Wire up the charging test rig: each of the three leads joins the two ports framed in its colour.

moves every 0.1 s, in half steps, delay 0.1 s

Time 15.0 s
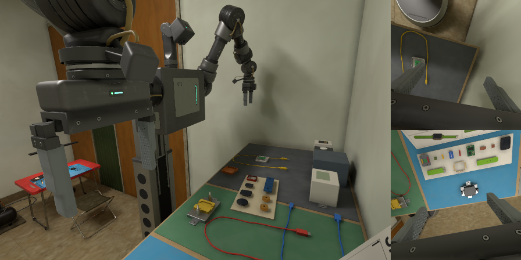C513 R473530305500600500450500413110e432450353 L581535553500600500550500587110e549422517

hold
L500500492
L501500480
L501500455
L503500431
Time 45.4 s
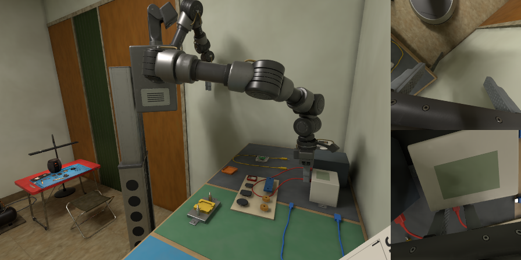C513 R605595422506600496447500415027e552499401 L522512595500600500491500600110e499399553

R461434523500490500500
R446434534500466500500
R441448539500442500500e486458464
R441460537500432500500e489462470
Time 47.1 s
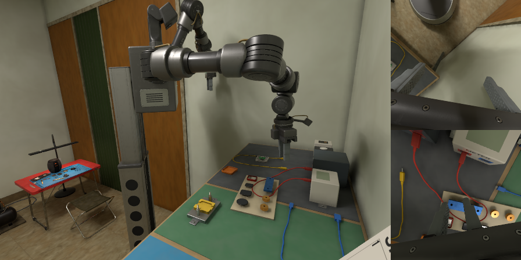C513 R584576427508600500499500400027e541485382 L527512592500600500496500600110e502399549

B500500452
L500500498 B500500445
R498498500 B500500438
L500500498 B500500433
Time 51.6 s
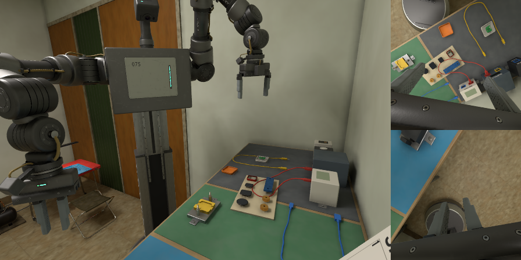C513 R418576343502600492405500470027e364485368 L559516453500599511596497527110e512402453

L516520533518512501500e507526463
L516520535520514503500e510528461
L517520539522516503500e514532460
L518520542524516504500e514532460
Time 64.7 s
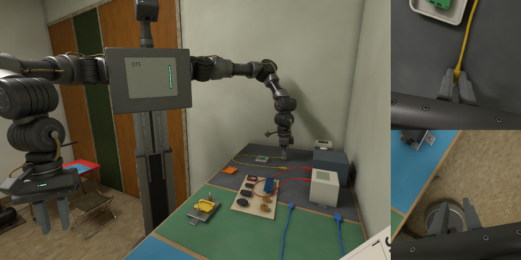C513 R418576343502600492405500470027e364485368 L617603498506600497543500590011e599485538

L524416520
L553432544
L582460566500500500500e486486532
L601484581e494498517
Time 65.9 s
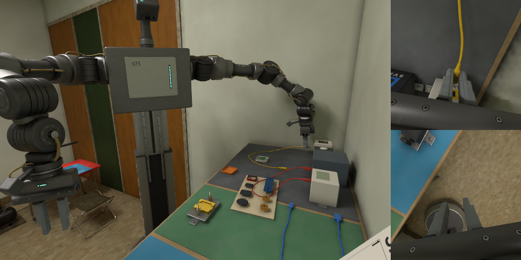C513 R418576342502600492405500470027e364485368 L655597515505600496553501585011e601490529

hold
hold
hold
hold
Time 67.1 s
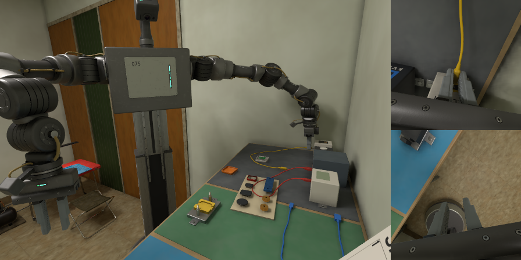C513 R418576343503600492405500470027e364485368 L659597513506600497553500585011e602493524

L522502487
L524502485497502495500
L522502487
L517502490497500495500
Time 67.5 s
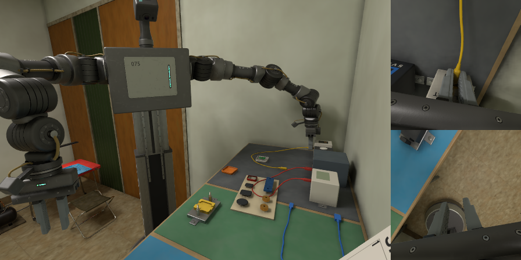C513 R417576343503600492405500470027e364485368 L660597512505600496553500585011e602495521

hold
R502500499 L517502488
hold
L513502491499500496500
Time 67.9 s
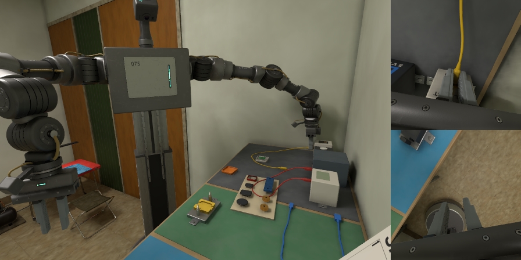C513 R417576343503600492405500470027e364485368 L660597512505600496553500585011e602495521

L505502495499500498500
L500502498
R504500499 L500502500498500500500
L499502498500500500515
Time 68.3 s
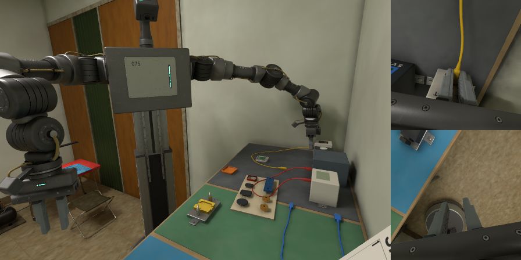C513 R417576343502600492405500470027e363485368 L660597512506600496553500585011e602494522

hold
hold
hold
hold
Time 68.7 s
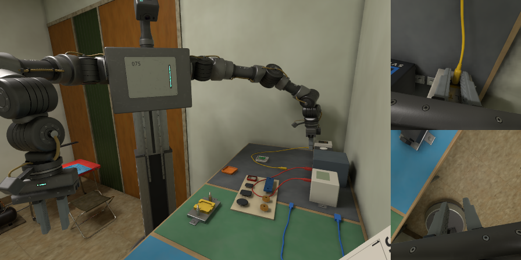C513 R418576343502600492405500470027e363485368 L660597511506600497553500585026e602494522

R500500500
L500490502
L500476502
L488458505
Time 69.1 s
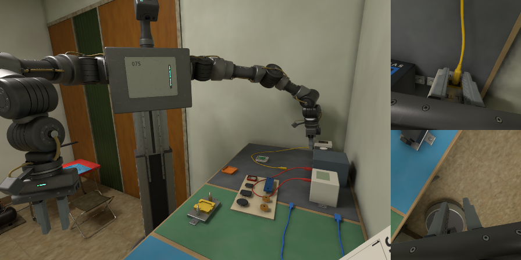C513 R418576343502600492405500470027e364485368 L660596511506600497553500585026e602493523

L468442511
L440442501
L410460471500496500500
L395480441500494502500
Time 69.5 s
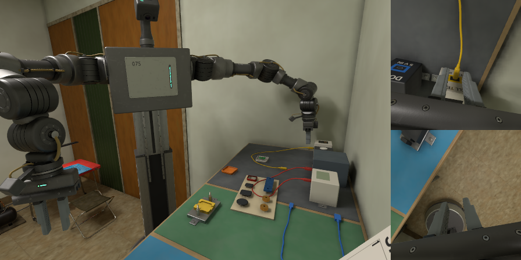C513 R418576343502600492405500470027e364485368 L652586512506600497553499585026e599483538

L394492420500494502500
L401496411500494502500
L404496408500494502500
L404496408500494502500
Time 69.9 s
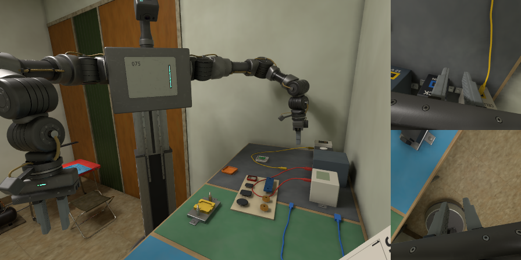C513 R418576343502600492405500470027e364485368 L631584496506600497549499587026e598482540

L406496408500494502500
L407500409500494500500
L411506412500494500500
L426526426500494502500
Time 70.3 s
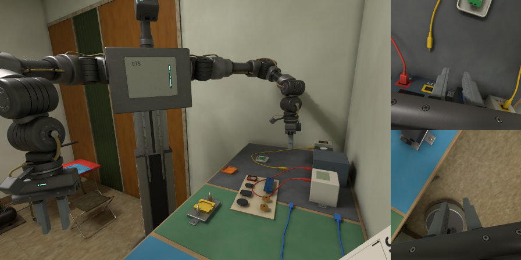C513 R418576343502600492405500470027e364485368 L615583480507600497545499589026e600484534

L451550450500496502500
L473560475
L490554491
L498534500
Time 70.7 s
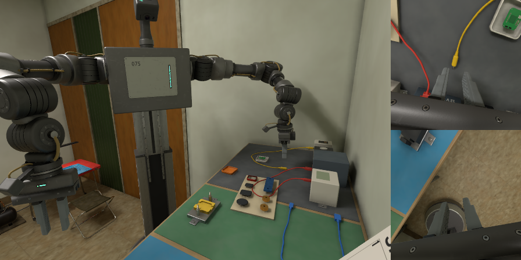C513 R418576342502600492405500470027e364485368 L603593468506600498543500590026e603491521

hold
hold
hold
hold
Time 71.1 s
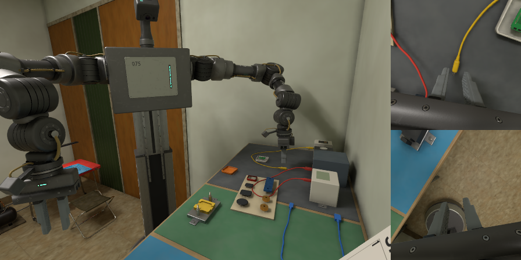C513 R418576343502600492405500470027e364485368 L603596469506600497543500590026e603492520

L502512500e502498490
L502526499
L500538498
L498544500
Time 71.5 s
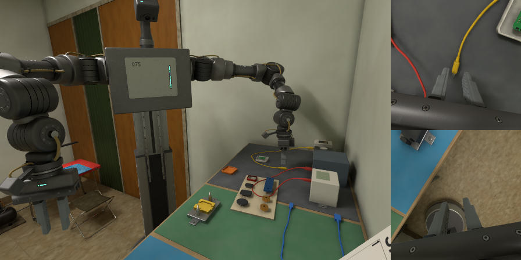C513 R418576343502600492405500470027e364486368 L604598468506600497543500590026e603492519

L500536500
L500524500
L500510500
hold
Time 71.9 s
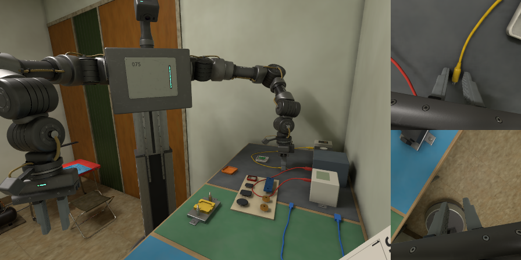C513 R418576343502600492405500470027e364485368 L603606468506600497543500590026e603495516

hold
L500500500500500500474
hold
hold
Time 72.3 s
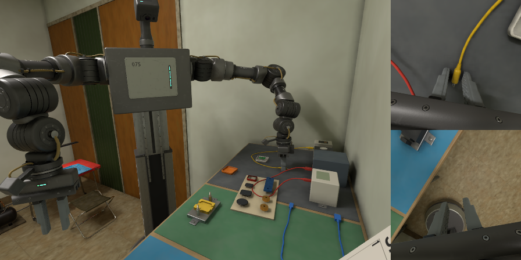C513 R418576343502600492405500470027e364485368 L603606468506600497543500590011e603495516

hold
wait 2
L500492500
L500478500
L493454502500502500500
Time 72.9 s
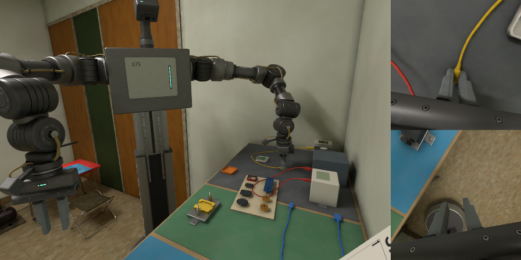C513 R418576343502600492405500470027e364485368 L603606468506600497543500590011e603495516

L482432506500506500500
L463414509500516500500
L438404515500528500500
L423398512500542500500
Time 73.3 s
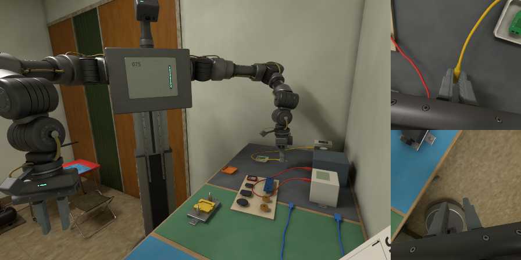C513 R418576343502600492405500470027e364485368 L600593469506600497547500588011e603490522

L419396496500550500500
L430408482502548500500
L455432474502536500500
L473452468502526500500
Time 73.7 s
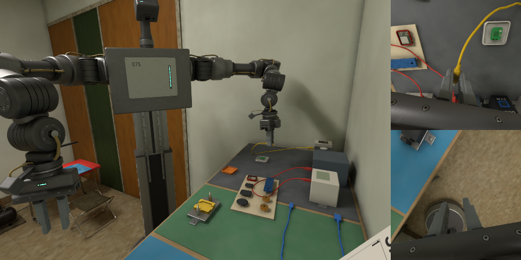C513 R418576343502600492405500470027e364485368 L584571469505600494574500567011e602485525

L479458468501522502500
Re500500498 L479458468501522502500e506482460
Re500500498 L479454470500520500500e506464460
Re500500498 L483448471500516500500e503452462
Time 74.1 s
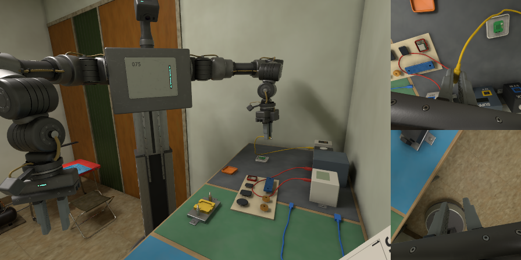C513 R418576343502600492405500470027e364485368 L579562462503600494584500554011e604482517

L486446472500512500500e501452469
L491442471500512500500e498452468
L498438468500508500500e497446472
L511426464500502500500e493432478
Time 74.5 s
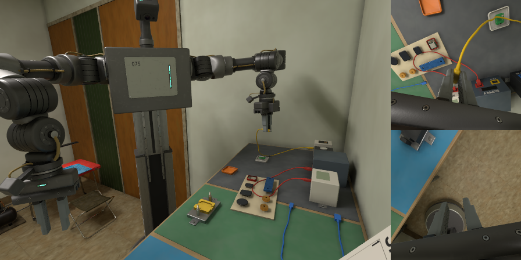C513 R418576343502600492405500470027e364486368 L577551456503600494588500547011e604472511

L532450473500490500500e494452492
L554520497500472500500e499502514
L569584519500460500500
L577612532500456500500
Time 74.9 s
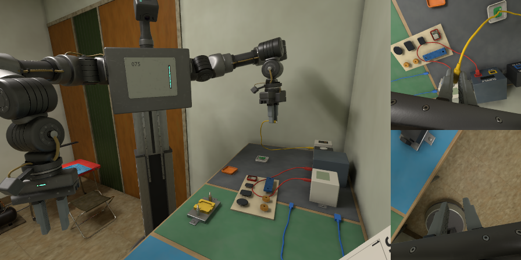C513 R417576342503600492405500470027e363486368 L584548453504600495582500557011e603469512

L578616536500458500500
L575614537499462498500
L575606539499468498500
L579600545499474498500
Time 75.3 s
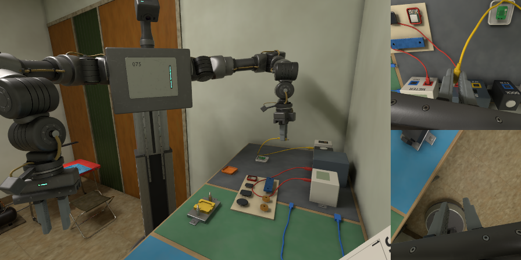C513 R418576343502600492405500470027e364486368 L600571460505600496564500577011e604479518

L582590543499482498500
L581584531499486498500
L574576510
L561564488
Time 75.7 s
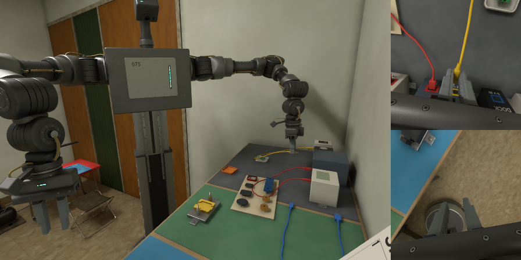C513 R418576343502600492405500470027e363486368 L615589467505600497554500584011e604483517

L545548476
Re502500500 L534526478e500536475
L524510485500498500500
L513502497500498500500
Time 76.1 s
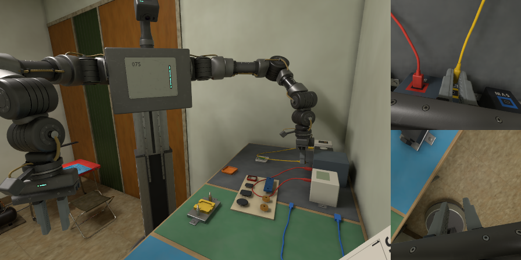C513 R418576342502600492405500470027e364486368 L624597463506600497554500584011e604489510

hold
hold
L498500500
hold
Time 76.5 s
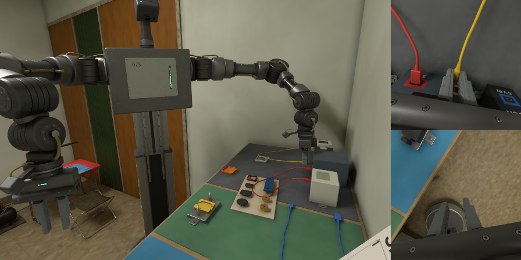C513 R418576343502600492405500470027e364486368 L625597462506600496553500585011e604489509

hold
L504500501
L506500500
hold
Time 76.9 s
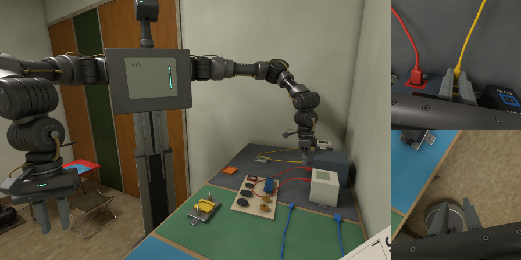C513 R418576343502600492405500470027e364486368 L626597463506600496553500585011e604489509

L503500497
L505500497
L507498496
L512498493
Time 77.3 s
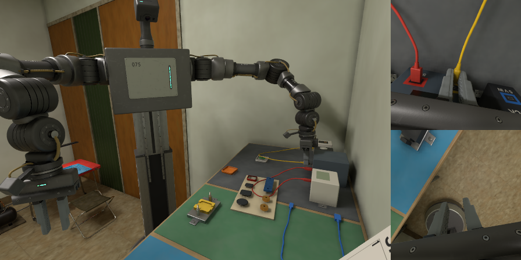C513 R418576343502600492405500470027e364486368 L627597462506600497553500585011e604489508

L517502488498500500500
L520502486497500497500
L522502485497500495500
L522502487
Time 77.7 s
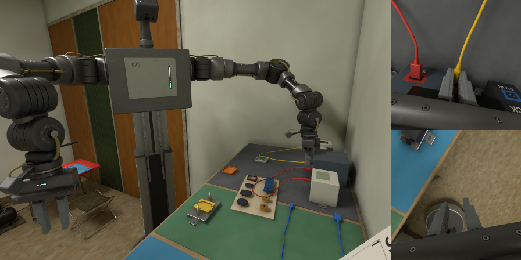C513 R417576343503600492405500470027e364486368 L629597461506600496553500585011e604489506

hold
hold
L507502496499500498500
L500500498500500500500
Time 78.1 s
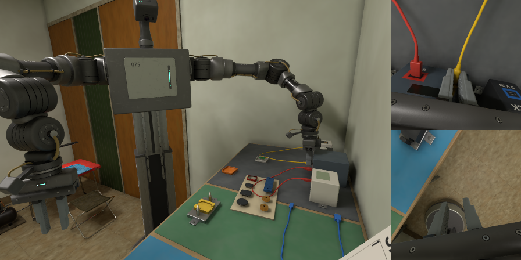C513 R417576343503600492405500470027e364486368 L629597461506600496553500585011e604489506

L498500500
L498502500500500500515
hold
hold
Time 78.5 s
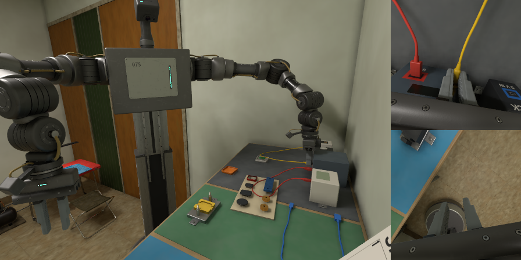C513 R418576343502600492405500470027e364486368 L629597461506600497553500585011e604489507

hold
L500500500
hold
L500496502
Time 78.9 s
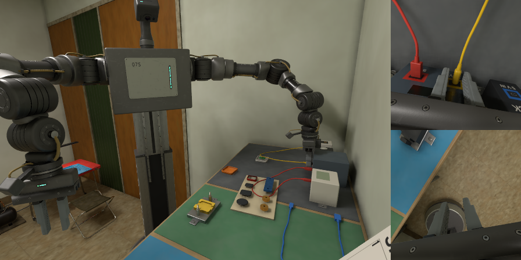C513 R418576343502600492405500470027e363486368 L629598461506600497553500585026e604489506

L500482500
L496466501
L477446509500506500500
L457438516500520500500
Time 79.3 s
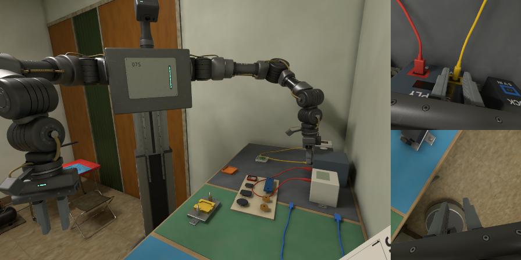C513 R418576342502600492405500470027e364486368 L627591461506600496554500584026e604487511

L442454500500552500500
L439478479500584500500
L441494463500604500500
L443498457500608502500e505492472
